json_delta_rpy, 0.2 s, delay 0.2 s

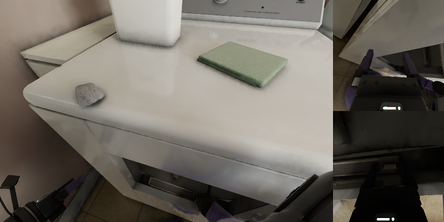R 187 -249 365, 24 -24 -94, -71 -71 0, 54. L 384 148 675, 55 -74 -38, -39 -63 67, 68. Camera 149 -37 1113, 60 -32 -73, -47 -88 0

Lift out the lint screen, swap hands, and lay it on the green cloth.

{"right": {"position": {"x": -0.9, "y": -0.4, "z": -0.6}, "rotation": {"roll": -0.1, "pitch": 0.1, "yaw": 0.0}, "grip": 0.00}}
